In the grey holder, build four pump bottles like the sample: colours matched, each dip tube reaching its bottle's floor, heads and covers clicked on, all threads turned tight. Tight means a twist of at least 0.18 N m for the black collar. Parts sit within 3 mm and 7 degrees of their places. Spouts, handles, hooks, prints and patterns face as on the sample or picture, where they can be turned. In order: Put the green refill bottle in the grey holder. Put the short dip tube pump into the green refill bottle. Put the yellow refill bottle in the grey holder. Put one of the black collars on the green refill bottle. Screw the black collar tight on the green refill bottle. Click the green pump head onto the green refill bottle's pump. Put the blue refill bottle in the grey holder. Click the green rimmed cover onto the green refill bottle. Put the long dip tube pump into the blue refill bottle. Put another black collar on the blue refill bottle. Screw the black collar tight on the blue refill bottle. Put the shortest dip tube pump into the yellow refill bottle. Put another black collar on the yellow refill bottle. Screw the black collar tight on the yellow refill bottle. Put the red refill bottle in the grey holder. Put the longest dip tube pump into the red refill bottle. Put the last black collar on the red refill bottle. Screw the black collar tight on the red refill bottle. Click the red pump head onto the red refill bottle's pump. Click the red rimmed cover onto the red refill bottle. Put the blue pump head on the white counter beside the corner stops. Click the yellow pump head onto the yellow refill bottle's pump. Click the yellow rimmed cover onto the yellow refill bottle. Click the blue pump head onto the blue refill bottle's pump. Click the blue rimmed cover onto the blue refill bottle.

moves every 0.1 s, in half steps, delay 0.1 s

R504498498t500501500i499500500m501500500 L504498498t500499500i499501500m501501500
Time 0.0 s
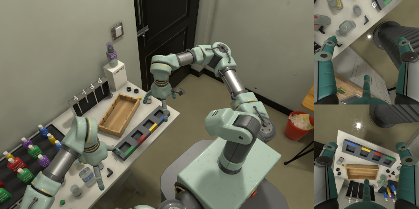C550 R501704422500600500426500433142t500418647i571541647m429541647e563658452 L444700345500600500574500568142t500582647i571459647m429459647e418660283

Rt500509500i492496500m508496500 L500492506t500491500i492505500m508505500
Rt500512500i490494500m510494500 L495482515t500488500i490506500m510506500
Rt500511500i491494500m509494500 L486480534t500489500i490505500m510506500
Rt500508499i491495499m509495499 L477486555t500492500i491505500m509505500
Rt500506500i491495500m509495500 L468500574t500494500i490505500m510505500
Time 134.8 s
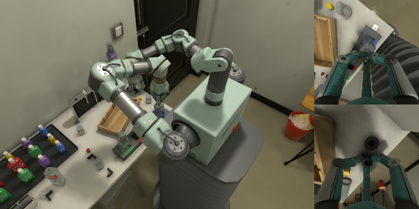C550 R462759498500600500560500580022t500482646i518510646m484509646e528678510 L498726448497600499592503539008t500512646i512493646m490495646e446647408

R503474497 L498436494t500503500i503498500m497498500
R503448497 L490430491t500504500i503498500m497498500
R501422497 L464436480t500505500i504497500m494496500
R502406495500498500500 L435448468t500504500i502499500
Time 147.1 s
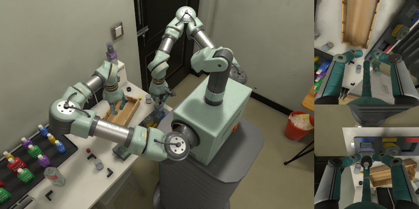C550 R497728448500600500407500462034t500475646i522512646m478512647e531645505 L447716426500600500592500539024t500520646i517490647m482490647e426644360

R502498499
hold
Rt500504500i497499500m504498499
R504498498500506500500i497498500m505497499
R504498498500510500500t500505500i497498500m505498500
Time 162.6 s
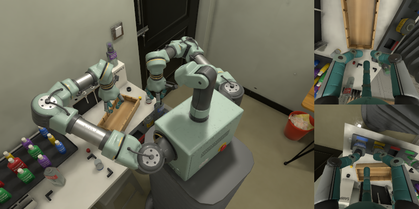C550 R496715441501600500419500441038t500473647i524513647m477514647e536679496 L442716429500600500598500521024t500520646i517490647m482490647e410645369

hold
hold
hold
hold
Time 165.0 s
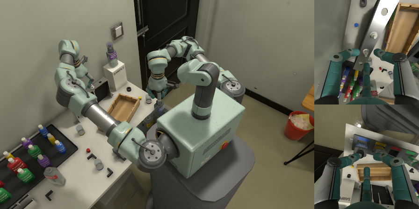C550 R497715443500600500419500441038t500473647i524513647m477514647e535679496 L399713461500600500598500522040t500528646i524486647m476486647e420651393

hold
hold
L502512495t500496500i496502500m504502500
L500526489
L500538489t500495500i496502500m504503500
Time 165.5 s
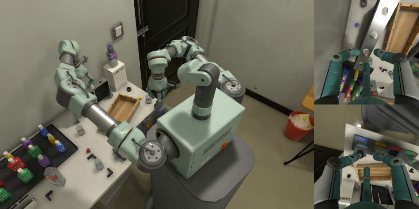C550 R497715442500600500419500441038t500473647i524513647m477514647e535679496 L399714461500600500598500522039t500527646i524486647m476486647e420652393

L501536491t500495500i496503500m504503500
L501524497t500496500i496503500m504503500
L503510497t500496500i496503500m505502500
L504500498t500496500i495502500m505502500
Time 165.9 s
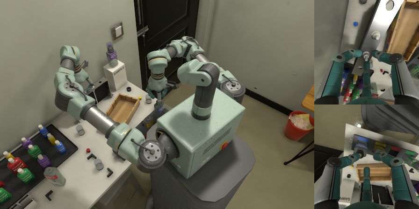C550 R497715442500600500419500441038t500473647i524513647m477514647e535679496 L399720460500600500598500522027t500521646i519490647m481490647e418655391

Lt500496500i495502500m505502500
Lt500496500i495502500m505503500
Lt500495500i495503500m505503500
Li495503500m505503500
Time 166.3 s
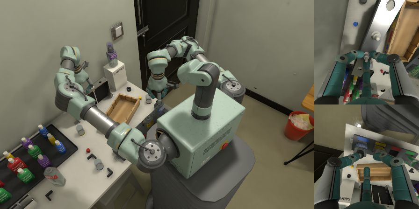C550 R497715442500600500419500441038t500473647i524513647m477514647e535679496 L399721460500600500598500522016t500516646i513492647m487492647e418655391

R502498499 L503498497t500495500i495503500m505503500
Lt500498499i496502498m504502498
Lt500493496i490506494m510506494
Lt500489493i484509489m515509489
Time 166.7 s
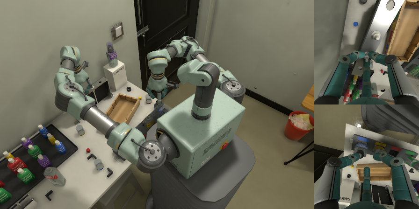C550 R497715442500600500419500441038t500473647i524513647m477514647e535679496 L399720460500600500598500522010t500513647i511494648m489494648e418655391

Lt500488493i483509489m516509489
hold
Li484509490
R496490506500498500500t500494500i505503500m494503500 L505486496
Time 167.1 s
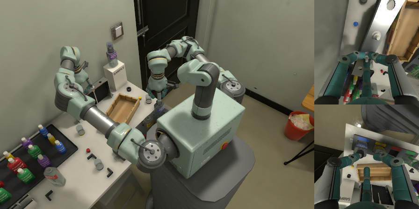C550 R497715443500600500419500441038t500473647i524513647m477514647e535679496 L398720460500600500598500522008t500512646i510494646m490495646e418655391

R486476519500494500500 L505464496
R468468543500486500500 L506432493505500502500
R450472568500478500500 L511402489509500507500
R435482588501470502500 L516394480516500513500
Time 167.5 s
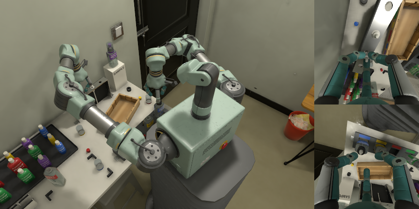C550 R494712446501600499421500438049t500467647i528516647m472517647e537675496 L398716460500600500598500522008t500512646i510494646m490495646e418652391

R428494597501466502500 L520406475520500516500
R425502600501460502500 L521428476519500514500
R423510601501458502500 L520444481513500510500
R421514602501456502500 L534454484
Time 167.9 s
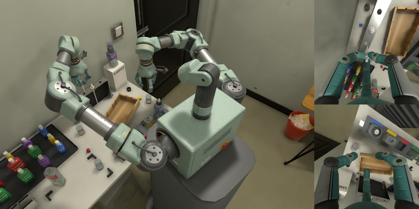C550 R482711462501600499435500424050t500467647i528516647m471517647e540669497 L401700456491599511597506522007t500512646i510494646m490495646e416642379

R423518601503456501500 L561464479500500500500
R425522600503456501500 L593474473497500497500
R428526597503456501500 L614484466494500496500
R428534597501458502500 L625496461493500494500
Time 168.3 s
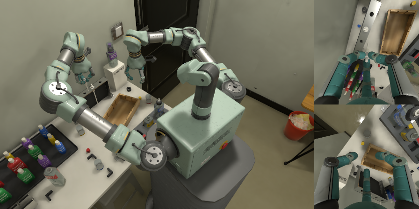C550 R468714480501600499457500410050t500467647i528516647m471517647e536665495 L410693453490599513597507522007t500512646i510494646m490495646e417637374

R429540594502462504500 L627504461493500494500
R435550583502468504500 L627510462493500494500
R450558566503474501500 L625512463493500494500
R467570542503482501500 L625516463493500494500
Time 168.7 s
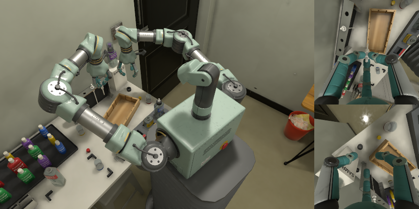C550 R455720497500600499479499402050t500467647i529516647m471517647e526667489 L431693447492599509597505522007t500512646i510494646m490495646e418633373

R484584520 L625520463493500494500
R497598503 L625524463493500494500
R501606497 L625528463493500494500
R504600498 L624534464493500494500
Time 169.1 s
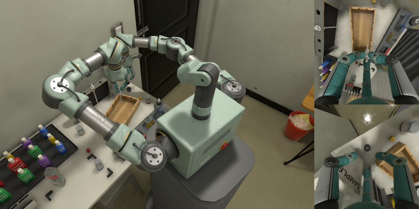C550 R451735503500600500487500401050t500467647i529516647m471517647e520675486 L453697440495600506597503522007t500512646i510494646m490495646e420633377

R504584498 L622540465493500494500
R503556497 L612546467493500494500
L598550470
R503506497 L571550477497500497500
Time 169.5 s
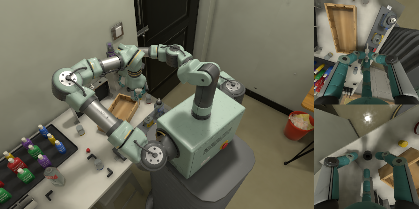C550 R451751503500600500487500401050t500467647i529516647m471517647e520685486 L474704434498600502598501522007t500512646i510494646m490495646e424635387

L541546485
L518534492
hold
hold
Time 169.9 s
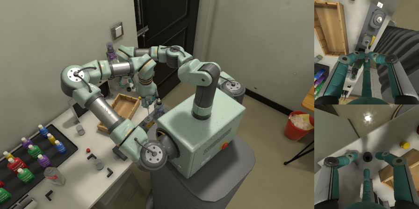C550 R451752503500600500487500401050t500467647i529516647m471517647e520686486 L484713431499600500598501522007t500512646i510494646m490495646e427639394

hold
hold
hold
Li484510489m516507490
hold
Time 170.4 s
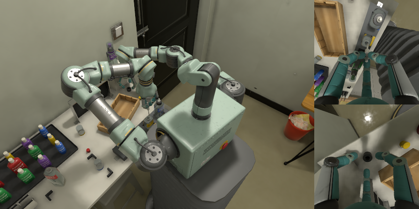C550 R451752503500600500487500401050t500467647i529516647m471517647e520686486 L484713431499600500598500522007t500512646i510494646m490495646e427640395

hold
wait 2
R502496495
hold
hold
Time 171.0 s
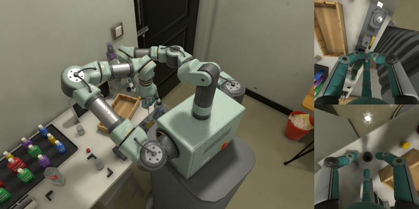C550 R451752503500600500487500401050t500467647i529516647m471517647e520686486 L484713431500600500598500522007t500512646i510494646m490495646e427640395

R501496497
hold
hold
R501512493t500505500i495498500m503498500 L501504497502500504500
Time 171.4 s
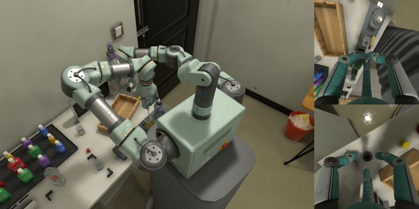C550 R451752503500600500487500401050t500467647i529516647m471517647e519686486 L484713431499600500598500522007t500512646i510494646m490495646e427640395

R501526491t500506500i495497500m504497500 L500508496501500508500
R501538491t500506500i495497500m504497500 L500512496
R500536496t500506500i495497500m504497500 L500512496
R501524497t500506500i495497500m504498500 L501518497
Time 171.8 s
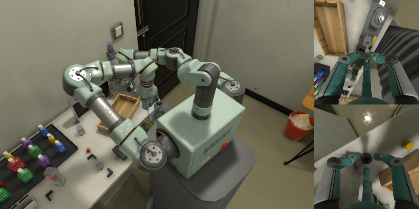C550 R450756502500600500487500401040t500473647i524514647m475514647e519688485 L483715431496600501597504522007t500512646i510494646m490495646e428639396

Rt500506500i495497500m504498500 L501526497
R503500497500500500500t500506500i495497500m504498500 L501538497e498520512
Rt500506500i495497500m504498500 L501546497e500526515
Rt500506500i495497500m504498500 L504552498
